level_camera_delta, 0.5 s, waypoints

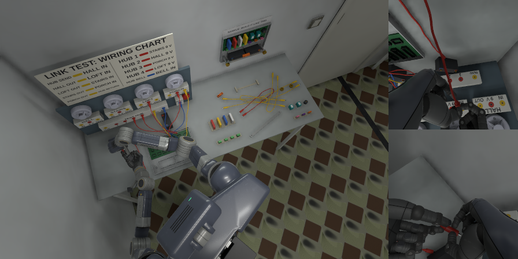R -441 1289 385, 7 96 27, -93 16 -33, 1, tips 18 34 106, 19 57 108, 6 45 62, -10 43 56, -22 42 50. L -426 1293 360, -70 -27 66, -9 -89 -45, 9, tips 15 -30 124, 15 -63 126, 7 -44 74, -10 -40 66, -21 -39 59. Base. Camera 1474, -3 93 36, 100 3 0

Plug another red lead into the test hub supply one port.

R500500500500500500499t500505497i501495497m500499501r500500500l500500500 L500500500500500500492t500492500i502511500m500500499r500500500l500500500 B500500501
